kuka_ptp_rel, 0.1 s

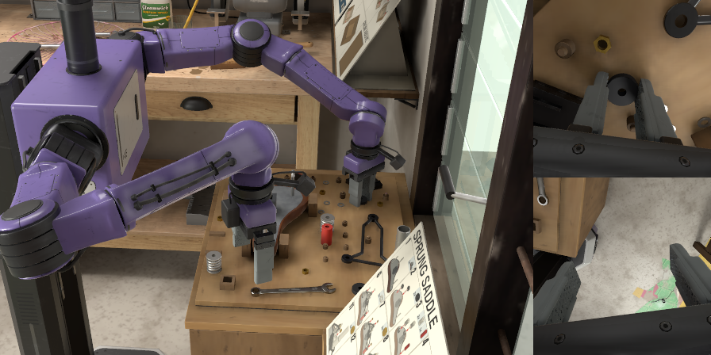R joints 148 78 47 118 64 122 -30, 411 -349 1044, 0 0 -100, 42 -91 0, 94. L joints 96 20 58 60 88 80 -35, 628 173 827, 0 -1 -100, -71 -70 0, 29. Torso joints 722. Base. Camera 495 -1299 1793, -5 85 -53, 100 7 1

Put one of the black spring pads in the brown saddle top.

L: PTP_REL {A1 0.57, A2 0.15, A3 0.01, A4 0.32, A5 0.03, A6 0.47, A7 -0.12}
L: GRIP(24.0)
